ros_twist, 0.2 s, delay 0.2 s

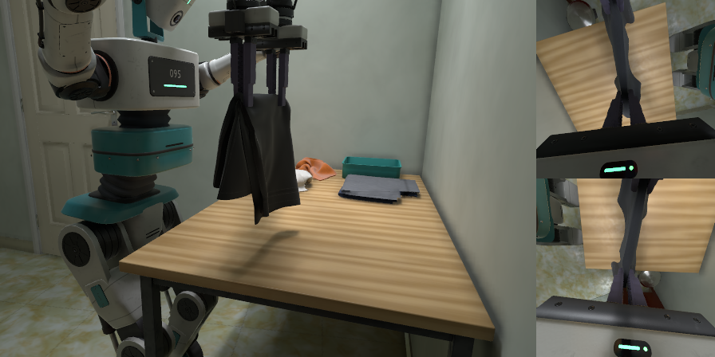R 433 -177 1115, 0 0 -100, 100 -4 0, 10. L 443 -9 1114, 0 0 -100, -100 4 0, 13. Base. Camera 740 -836 1120, -35 91 -22, 93 36 2

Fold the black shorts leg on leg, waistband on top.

right_twist: {linear: {x: 0.000, y: 0.000, z: 0.000}, angular: {x: 0.00, y: 0.00, z: 0.00}}
right_gripper: {position: 0.005}
left_twist: {linear: {x: 0.000, y: 0.000, z: 0.000}, angular: {x: 0.00, y: 0.00, z: 0.00}}
left_gripper: {position: 0.007}
cmd_vel: {linear: {x: 0.000, y: 0.000}, angular: {z: 0.00}}
